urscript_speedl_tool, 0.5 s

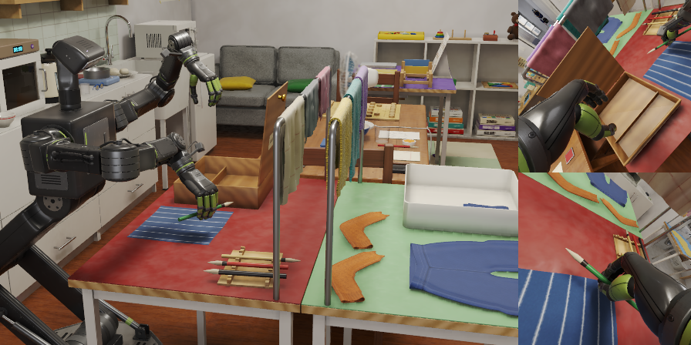R -158 682 1761, 2 100 3, 82 0 -58, 0, tips 16 44 123, 21 54 125, 4 52 124, -13 49 121, -28 54 109. L -193 431 2179, 1 100 1, -84 0 55, 50, tips 15 -14 124, 21 -79 126, 4 -80 126, -12 -80 122, -28 -81 109. Base. Camera 1527, 0 30 95, 100 1 0

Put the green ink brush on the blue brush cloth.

speedl(in_tool([0.026, -0.135, 0.027, 0.01, 0.00, -0.49]), a=5) # right
rq_move(255) # right
set_thumb([0.000, 0.000, 0.000]) # right
set_index([0.000, -0.003, 0.000]) # right
set_middle([0.000, 0.000, 0.000]) # right
set_ring([0.000, 0.000, 0.000]) # right
set_little([0.000, 0.000, 0.000]) # right
speedl(in_tool([0.000, 0.000, 0.000, 0.00, 0.00, 0.00]), a=5) # left
rq_move(121) # left
set_thumb([0.000, 0.000, 0.000]) # left
set_index([0.000, 0.000, 0.000]) # left
set_middle([0.000, 0.000, 0.000]) # left
set_ring([0.000, 0.000, 0.000]) # left
set_little([0.000, 0.000, 0.000]) # left
set_base([0.000, 0.000, 0.000])
